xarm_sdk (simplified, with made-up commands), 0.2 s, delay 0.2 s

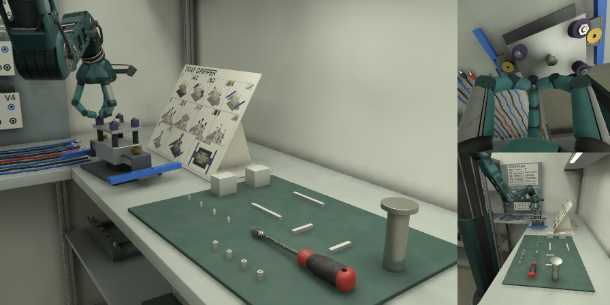R 219 483 147, 0 0 -100, -46 -89 0, 13, tips 0 -15 136, 13 7 137, -13 7 137. Base. Camera 197 -730 361, 29 92 -26, 95 -30 0
arm.set_servo_cartesian([218.6, 483.0, 147.5, 179.9, -0.2, -27.1])
arm.set_gripper_position(75)
arm.move_thumb(0.0, -15.0, 136.1)
arm.move_index(12.6, 7.3, 136.8)
arm.move_middle(-13.0, 7.5, 136.8)
base.move(0.0, 0.0, 0.0)

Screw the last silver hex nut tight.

arm.set_servo_cartesian([218.3, 482.6, 146.7, 180.0, 0.0, -26.4])
arm.set_gripper_position(56)
arm.move_thumb(0.0, -12.0, 137.2)
arm.move_index(9.6, 5.3, 136.8)
arm.move_middle(-10.0, 5.5, 136.8)
